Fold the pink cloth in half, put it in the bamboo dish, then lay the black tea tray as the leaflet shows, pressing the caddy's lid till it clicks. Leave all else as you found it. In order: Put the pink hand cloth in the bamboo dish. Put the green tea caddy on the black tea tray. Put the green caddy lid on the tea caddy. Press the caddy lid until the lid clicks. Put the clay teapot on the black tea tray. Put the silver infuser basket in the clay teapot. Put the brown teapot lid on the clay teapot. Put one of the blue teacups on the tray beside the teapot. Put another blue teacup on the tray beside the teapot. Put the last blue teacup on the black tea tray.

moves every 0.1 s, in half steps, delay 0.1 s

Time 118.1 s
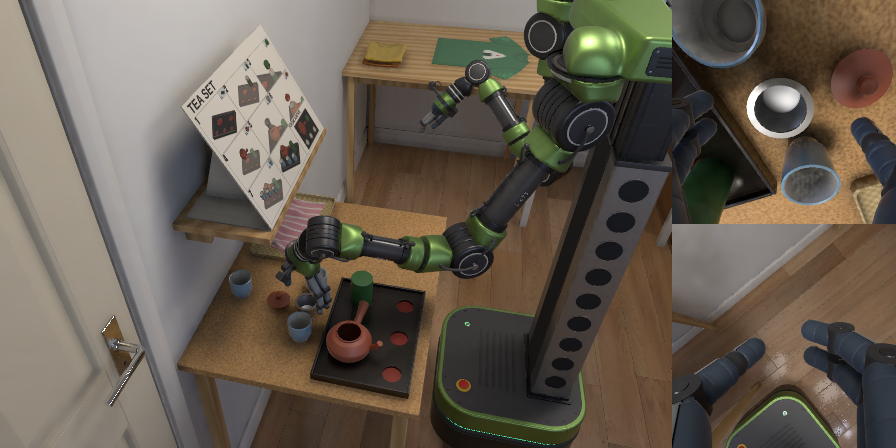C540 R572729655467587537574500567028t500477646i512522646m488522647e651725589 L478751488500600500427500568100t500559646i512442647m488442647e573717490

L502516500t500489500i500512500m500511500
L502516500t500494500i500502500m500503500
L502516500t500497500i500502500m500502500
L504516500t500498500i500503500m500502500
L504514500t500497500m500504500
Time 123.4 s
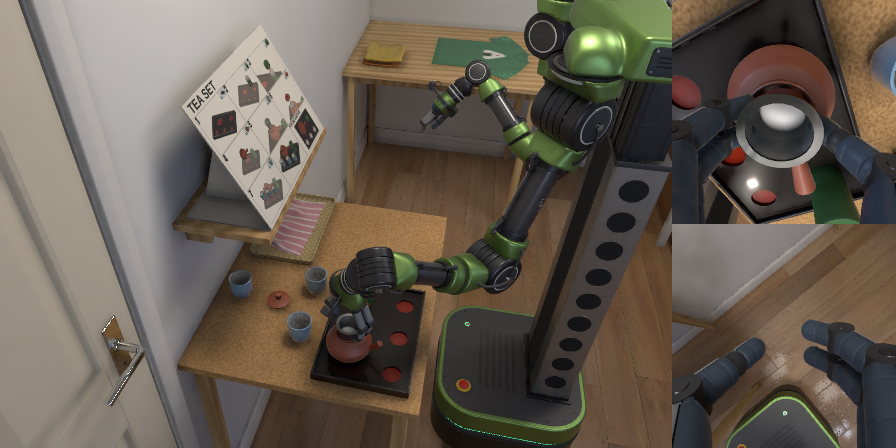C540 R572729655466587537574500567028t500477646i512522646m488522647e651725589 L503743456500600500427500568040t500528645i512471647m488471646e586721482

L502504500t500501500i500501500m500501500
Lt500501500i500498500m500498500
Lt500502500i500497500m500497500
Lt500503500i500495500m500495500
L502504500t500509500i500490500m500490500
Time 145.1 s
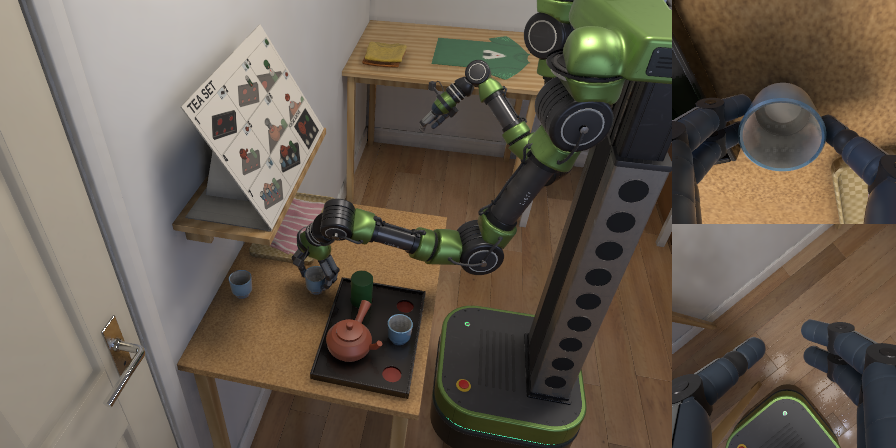C540 R572729655467587537574500567028t500477646i512522646m488522647e651725589 L483755506500600500416500554049t500533645i512467646m488466646e582721497

L508470494
L513440483500498500500t500488498
L523412465500496500500
L534398449500494500500
L542390436500494500500
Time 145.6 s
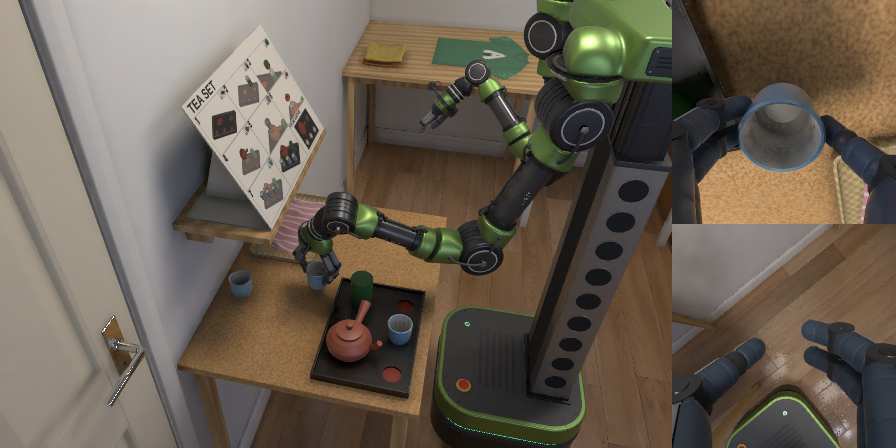C540 R572729655467587537574500567028t500477646i512522646m488522647e651725589 L485747504500600500416500554048t500532645i512468646m488467646e581721496

L547392432500494500500
L553402422500494498500
L561420412500494498500
L566444399500494498500
L572468391
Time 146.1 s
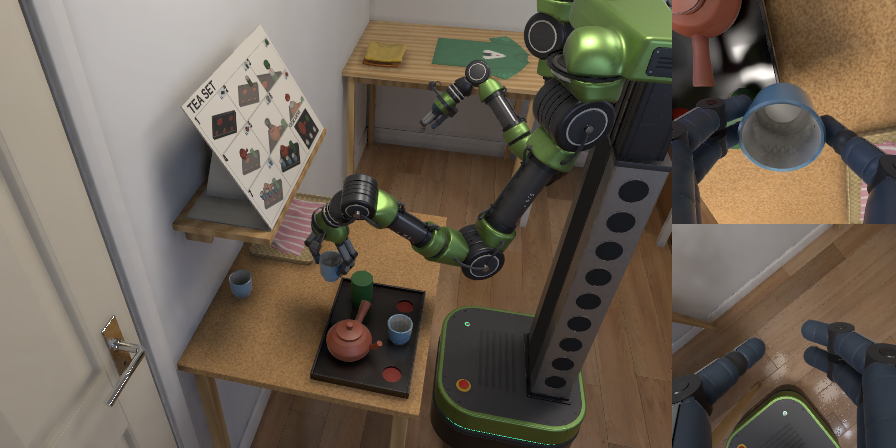C540 R572729655467587537574500567028t500477646i512522646m488522647e651725589 L496725486499600501413499549048t500532645i512468646m488467646e580720490

L576486387498494498500
L578494385498494498500
L578498387500494498500
L576498387500494500500
L576500387500494500500
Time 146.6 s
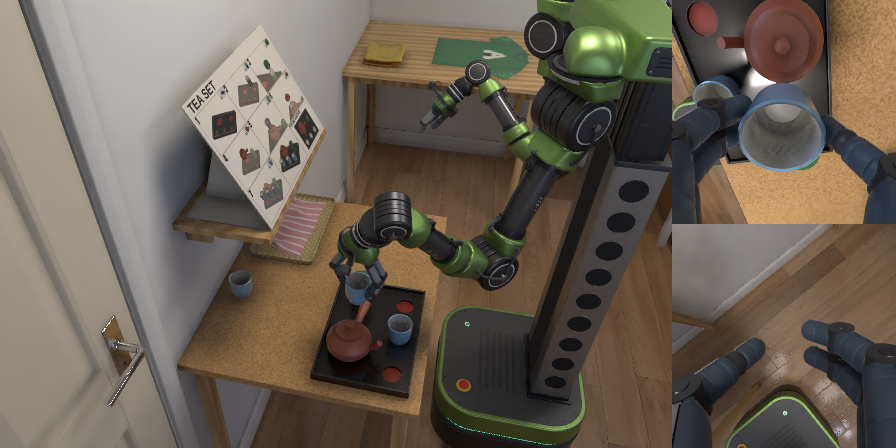C540 R572729655466587537574500567028t500477646i512522646m488522647e651725589 L512722462500600501411500545048t500532645i512468646m488467646e587722483

L576506389498494500500
L568530399498494498500
L557560416500494498500
L538592445500494498500
L521612471498494500500
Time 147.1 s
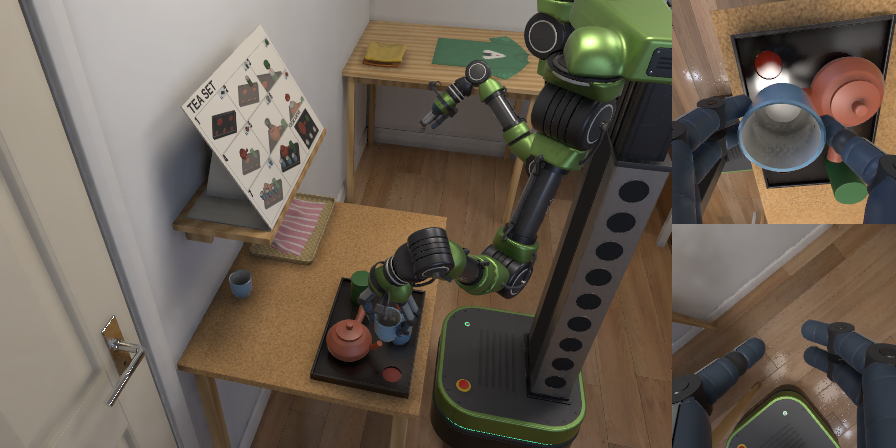C540 R572729655466587537574500567028t500477646i512522646m488522647e651725589 L524727442500600501409500542048t500532645i512468646m488467646e593723479

L510610492498494500500
L506592500
L504558502
hold
hold
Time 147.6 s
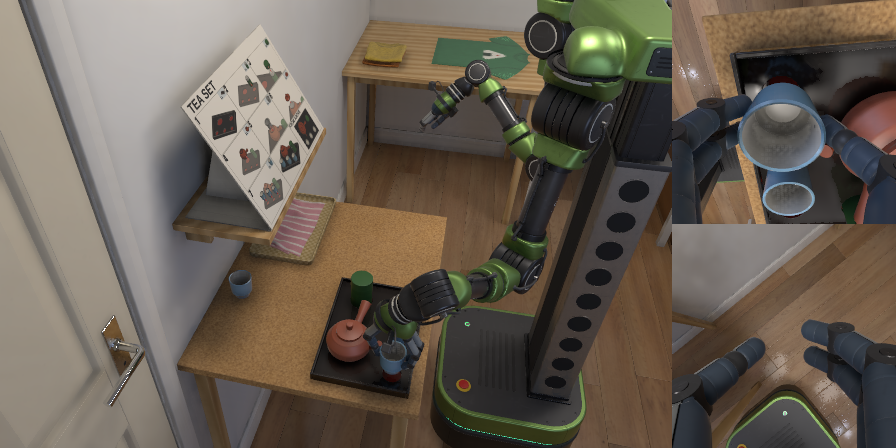C540 R572729655467587537574500567028t500477646i512522646m488522647e651725589 L527748438500600500408500539048t500532645i512468646m488467646e601725485

hold
hold
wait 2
L502510500
L502522498
L504526500
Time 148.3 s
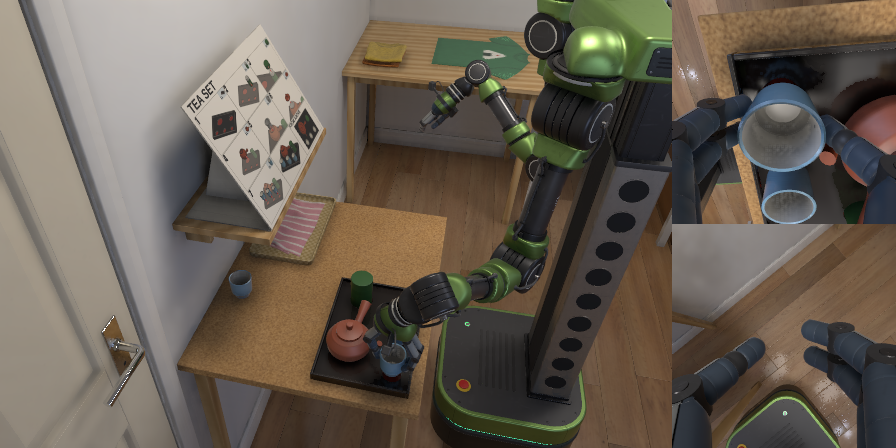C540 R572729655467587537574500567028t500477646i512522646m488522647e651725589 L527749438500600500408500539048t500532645i512468646m488467646e602725486

L502522500
L502514500
L502506500
hold
hold
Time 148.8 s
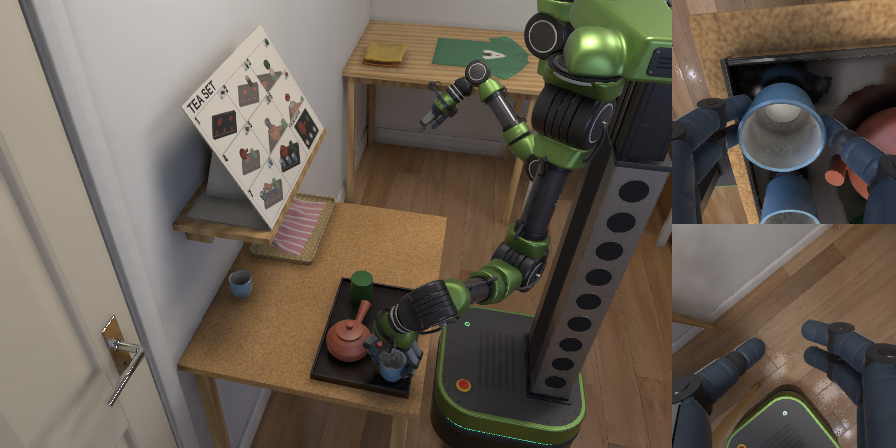C540 R572729655467587537574500567028t500477646i512522646m488522647e651725589 L527754438500600500408500539048t500532645i512468646m488467646e603726487

hold
L502496502t500494499i500505499m500506499
L502494502t500499500i500501500m500501500
L502492502t500501500i500498500m500498500
L502488500t500503500i500497500m500497500
L500468500t500504500i500496500m500496500
L496446504498500502500t500509500i500492500m500492500
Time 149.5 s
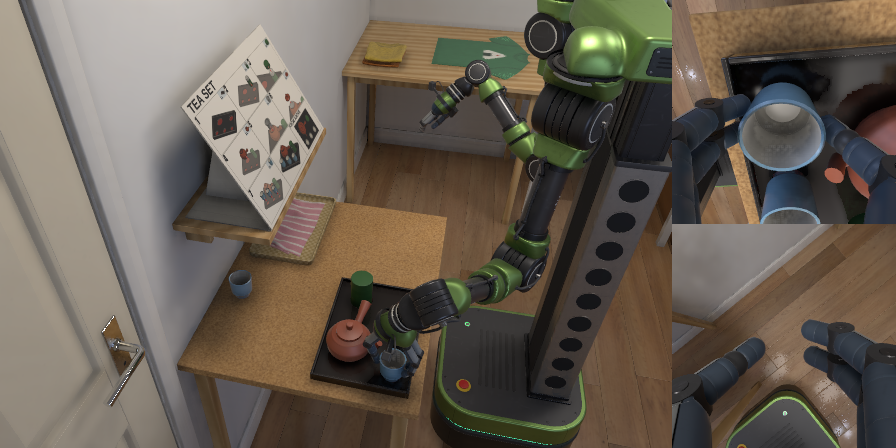C540 R572729655467587537574500567028t500477646i512522646m488522647e651725589 L527753438500600500408500539052t500535645i512466646m488465646e603726487

L477428519494504504500t500511500i500489500m500490500
L453420538486508507500
L430422555480514509500
L416428567478516511500
L407438576476516513500
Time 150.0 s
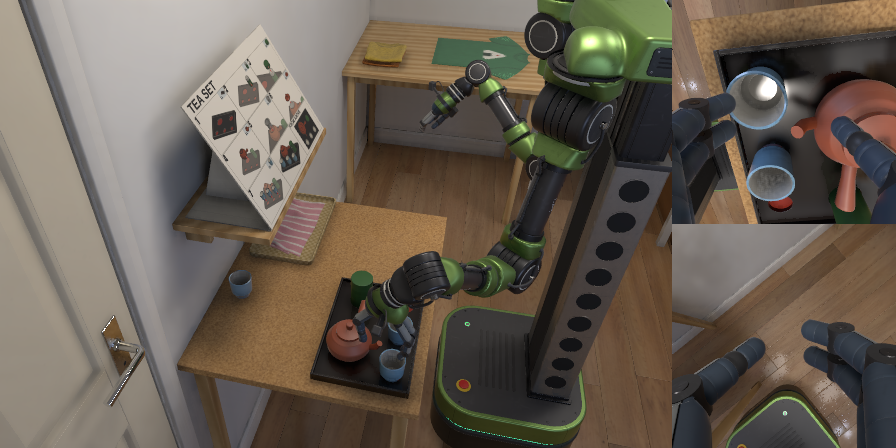C540 R572729655467587537574500567028t500477646i512522646m488522647e651725589 L520739443497600493409500542074t500546645i512455646m488455646e598725485

L405446580476516513500
L405460586475518515500
L405472592477518515500
L406484598477518517500
L406492600477516517500
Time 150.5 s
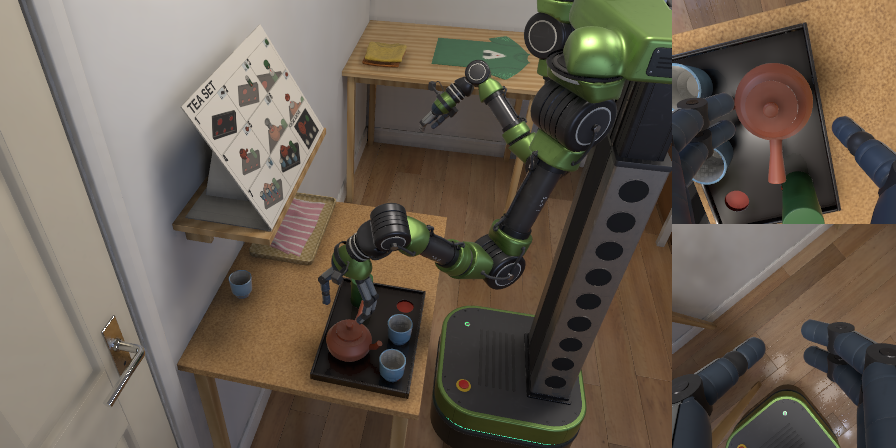C540 R572729655467587537574500567028t500477646i512522646m488522647e651725589 L497729462485596475416501555075t500547645i512455646m488454646e588723489

L408500600477516519500
L408506598479518519500
L407518594479518521500
L407530588479518521500
L407546582479518521500
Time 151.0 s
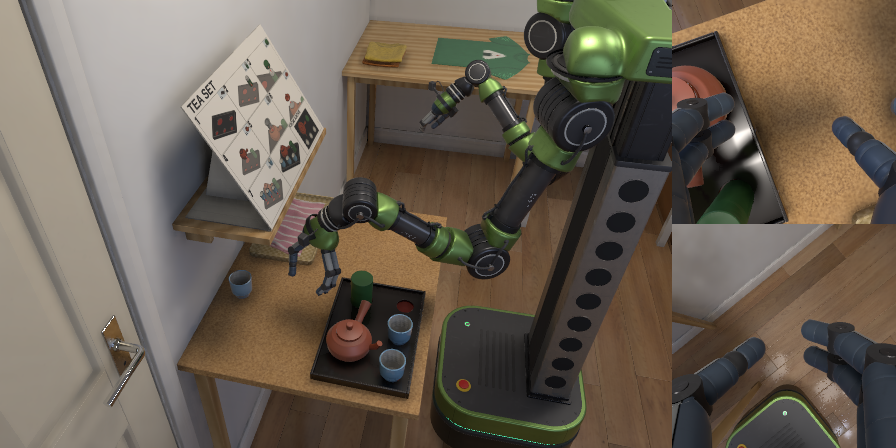C540 R572729655467587537574500567028t500477646i512522646m488522647e651725589 L479729480471588464423501563075t500547645i512455646m488454646e583722495

L407556576481518521500
L405562570481518521500
L400560564481518523500
L392550556481518523500
L388540548483518523500
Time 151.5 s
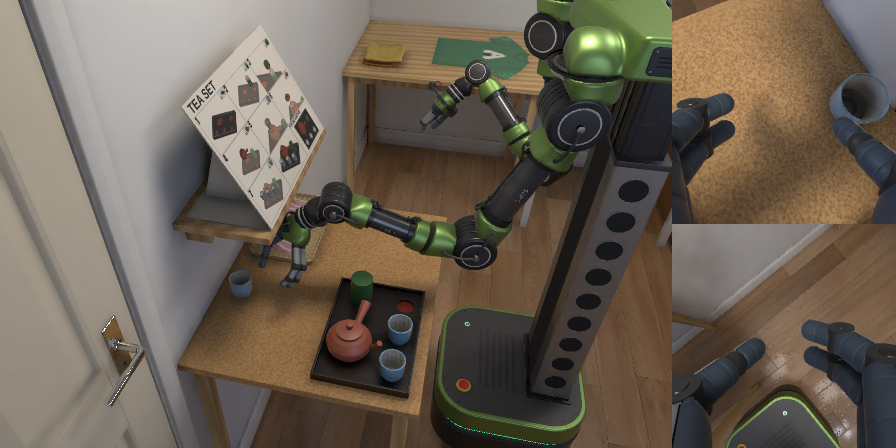C540 R572729655467587537574500567028t500477646i512522646m488522647e651725589 L457740496454577455431501573075t500547645i512455646m488454646e578720500

L399524534485516521500
L419514523489512516500
L450506510494508510500
L476502503498504506500
hold
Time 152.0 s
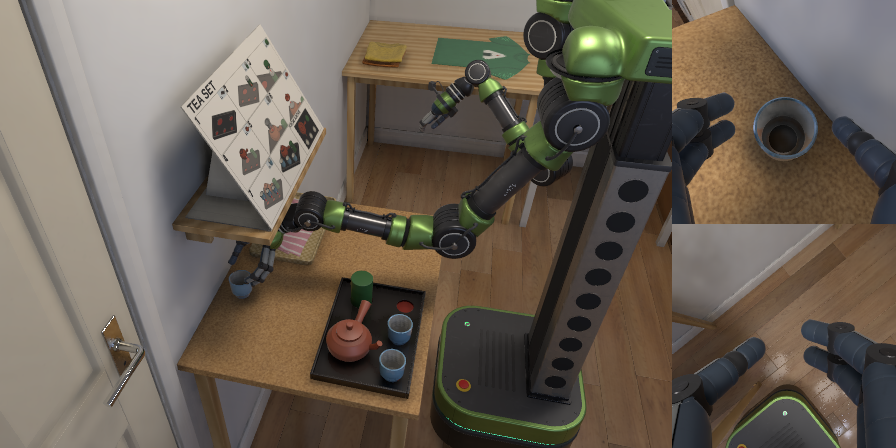C540 R572729655467587537574500567028t500477646i512522646m488522647e651725589 L437746504440565453439501579075t500547645i512455646m488454646e567714504

hold
L502498498
hold
L502510498t500497500i500502500m500502500
L502530498t500493500i500506500m500505500
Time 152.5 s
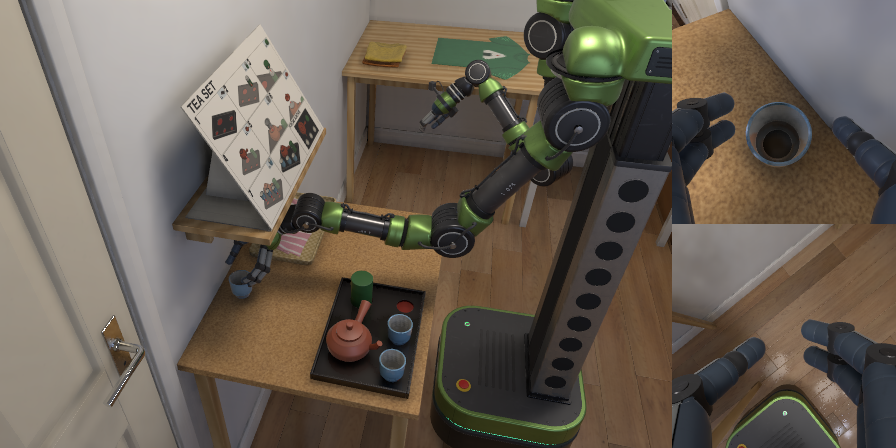C540 R572729655467587537574500567028t500477646i512522646m488522647e651725589 L436746504439564454439500580075t500546645i512455646m488454646e566714504

L504548498t500497500i500502500m500502500
L502554498t500492500i500507500m500506500
L502542498t500501500i500500501m500501500
L502524500
hold
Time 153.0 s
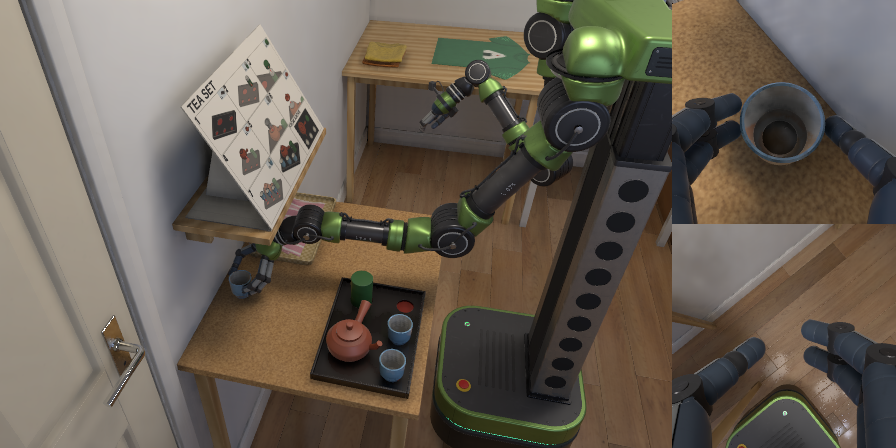C540 R572729655467587537574500567028t500477646i512522646m488522647e651725589 L436755504439564454439500580064t500540645i512460647m488459646e566714504

Li500499500
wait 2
Lt500491500i500508499m500508500
Lt500488500i500512499m500512500
Lt500488500i500512500m500512500
Lt500499500i500501500m500501500
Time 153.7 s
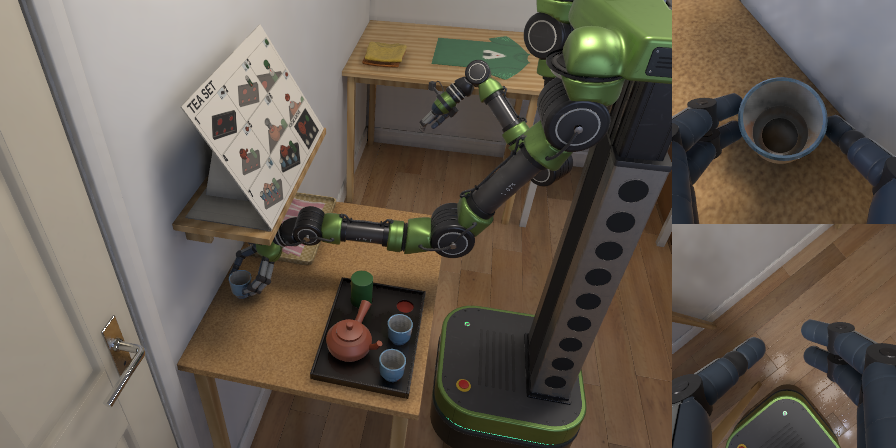C540 R572729655467587537574500567028t500477646i512522646m488522647e651725589 L436756504439564454439500580056t500536645i512464646m488464646e566714504

Lt500496500i500502500m500502500
Lt500491498i500506499m500506499
Lt500487497i500509498m500509498
hold
L512488496t500487497i500512498m500512498
L532472493
L563460486
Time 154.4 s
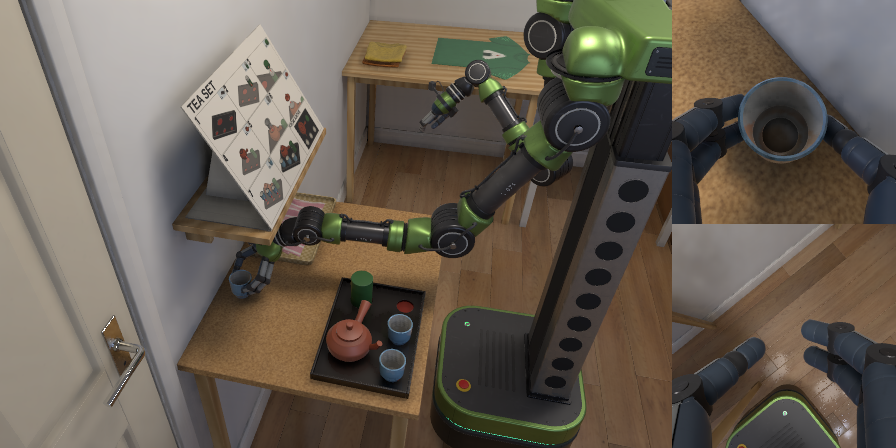C540 R572729655467587537574500567028t500477646i512522646m488522647e651725589 L436755504439564454439500580050t500533645i512466646m488466646e567714504

L595458480
L613448478
L613430478
L605412482
L597398484
